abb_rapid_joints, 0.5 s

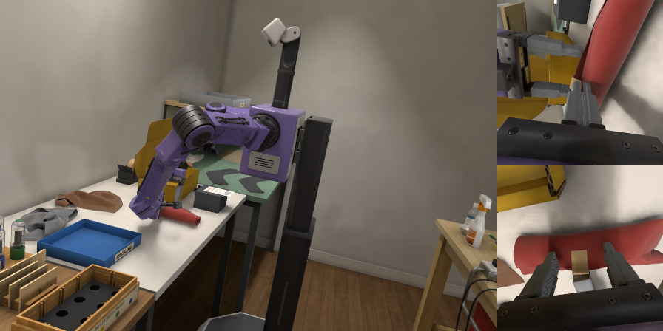R joints 89 -5 72 85 -69 -70 16, 383 167 61, -1 21 -98, -100 -6 0, 66. L joints 112 66 13 107 41 -58 -49, 384 220 59, 16 -94 -29, -1 29 -96, 2. Torso joints 768. Base. Camera -161 1491 554, 19 -96 -22, -96 -23 17
T_ROB_R: MoveAbsJ [89.2,-4.8,71.5,85.2,-69.1,-70.1,15.6], vmax, fine, tool0;
T_ROB_R: g_MoveTo 66.0;
T_ROB_L: MoveAbsJ [112.0,66.1,12.8,107.0,41.4,-58.2,-48.9], vmax, fine, tool0;
T_ROB_L: g_MoveTo 1.5;
Set_torso [768.3];
Set_base [0.0,0.0,0.0];

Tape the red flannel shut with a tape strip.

T_ROB_R: MoveAbsJ [90.3,-1.8,70.7,88.5,-69.3,-69.1,15.3], vmax, fine, tool0;
T_ROB_L: MoveAbsJ [110.6,65.2,14.9,108.7,42.1,-55.1,-50.6], vmax, fine, tool0;
T_ROB_L: g_MoveTo 2.7;
Set_torso [765.4];
